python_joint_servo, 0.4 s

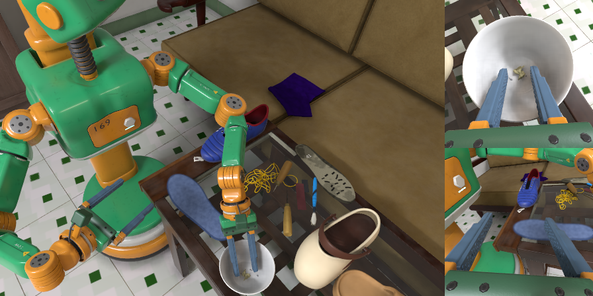R joints 56 46 -45 85 -41 91 -58, 319 -59 625, -36 89 -27, 92 29 -28, 80. L joints 72 28 -79 73 -123 49 27, 564 77 477, 60 -27 -75, -41 -91 0, 34. Torso joints 364. Camera 755 -148 1273, -50 40 -77, 61 79 1
right.servo_j([0.978, 0.811, -0.788, 1.477, -0.719, 1.583, -1.011])
right.gripper.move(0.080)
left.servo_j([1.262, 0.483, -1.385, 1.276, -2.150, 0.860, 0.473])
left.gripper.move(0.034)
torso.move(0.364)

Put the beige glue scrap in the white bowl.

right.servo_j([0.978, 0.812, -0.788, 1.477, -0.719, 1.583, -1.011])
left.servo_j([1.298, 0.513, -1.370, 1.337, -2.132, 0.913, 0.487])
